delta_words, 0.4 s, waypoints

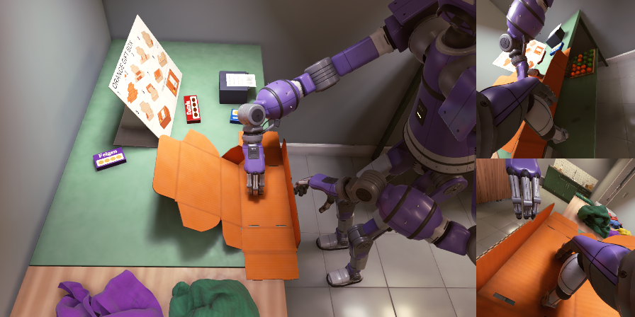R 123 956 710, 11 99 -1, 1 -1 -100, 83, tips 14 -3 124, 21 95 125, 3 95 123, -13 96 122. L 286 922 613, -20 98 -7, 65 8 -75, 62, tips 15 -9 124, 21 -85 125, 4 -85 125, -12 -98 120. Base. Camera 1773, 5 77 64, 100 -6 0

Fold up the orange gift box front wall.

R right 4 down 12 away 4 tipaway 1 tipright 1 close 1t501502501i500499500m501500502r500500500 L left 2 up 19 near 55 tipaway 8 ccw 15 tipright 1 close 23t500488500i500513500m500513500r500516502 B500500500
